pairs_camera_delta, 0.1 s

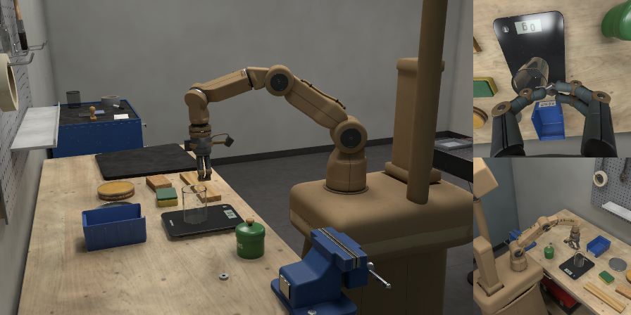R -93 61 1296, 3 96 28, 25 26 -93, 10, tips 0 -15 108, 10 10 109, -10 10 109. Camera 580, -2 -96 -29

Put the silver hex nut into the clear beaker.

position x=-24 y=+0 z=+33 rotation rx=+0.8 ry=+3.6 rz=+1.6 grip=-10 thumb thumb_x=+0 thumb_y=+4 thumb_z=-2 index index_x=+0 index_y=-3 index_z=-2 middle middle_x=+0 middle_y=-4 middle_z=-2
